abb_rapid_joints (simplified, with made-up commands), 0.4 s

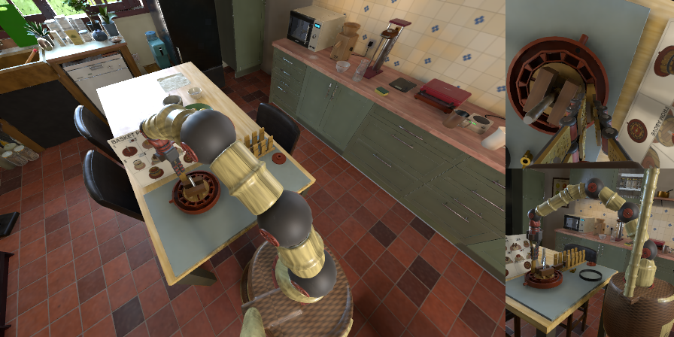R joints -31 33 19 71 0 57 -94, 631 360 180, 0 -1 -100, 82 57 0, 9. Torso joints 356. Base. Camera 48 174 911, 53 -19 -82, -33 -94 1
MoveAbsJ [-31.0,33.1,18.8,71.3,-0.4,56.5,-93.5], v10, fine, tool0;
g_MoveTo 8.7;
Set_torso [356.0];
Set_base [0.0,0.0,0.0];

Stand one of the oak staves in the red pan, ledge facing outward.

MoveAbsJ [-31.1,34.0,19.6,71.4,-0.4,54.8,-93.5], v50, fine, tool0;
g_MoveTo 0.0;
Set_base [0.0,0.1,0.0];
